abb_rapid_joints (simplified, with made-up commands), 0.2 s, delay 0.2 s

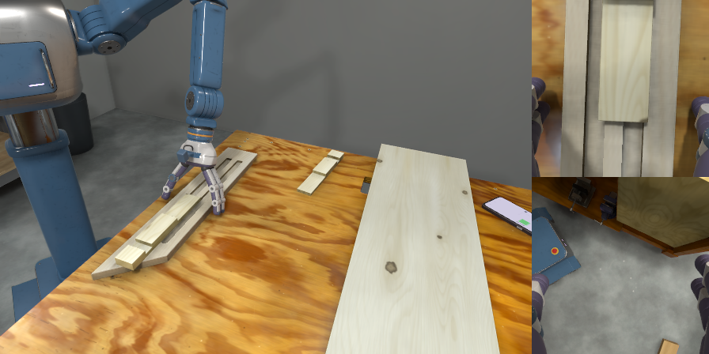R joints 171 60 102 -44 -58 31, 514 -397 210, 24 33 -92, 88 -47 6, 126, tips 0 -75 146, 12 74 147, -12 74 147. L joints 138 38 119 -30 -9 34, 487 273 20, 23 -31 -92, -83 -56 -2, 126, tips 0 75 146, 12 -74 147, -12 -73 146. Torso joints 765. Camera 1152 16 532, -69 49 -53, 56 83 4
T_ROB_R: MoveAbsJ [171.3,60.5,102.1,-44.0,-58.1,30.6], v10, fine, tool0;
T_ROB_R: g_MoveTo 126.1;
T_ROB_R: Set_thumb [0.0,-74.9,145.6];
T_ROB_R: Set_index [11.5,73.7,146.7];
T_ROB_R: Set_middle [-11.5,73.7,146.7];
T_ROB_L: MoveAbsJ [137.9,38.0,118.9,-29.7,-9.0,34.1], v10, fine, tool0;
T_ROB_L: g_MoveTo 126.1;
T_ROB_L: Set_thumb [0.0,74.9,145.8];
T_ROB_L: Set_index [11.5,-74.0,146.6];
T_ROB_L: Set_middle [-11.5,-73.4,146.5];
Set_torso [764.7];

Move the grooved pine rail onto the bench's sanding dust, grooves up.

T_ROB_R: MoveAbsJ [171.2,60.4,102.1,-44.0,-58.1,30.6], v10, fine, tool0;
T_ROB_R: Set_index [11.5,73.6,146.8];
T_ROB_R: Set_middle [-11.5,73.6,146.8];
T_ROB_L: MoveAbsJ [137.7,37.8,118.8,-28.9,-8.9,33.3], v20, fine, tool0;
T_ROB_L: g_MoveTo 99.6;
T_ROB_L: Set_thumb [0.0,59.3,145.7];
T_ROB_L: Set_index [11.5,-54.7,146.5];
T_ROB_L: Set_middle [-11.5,-54.2,146.4];
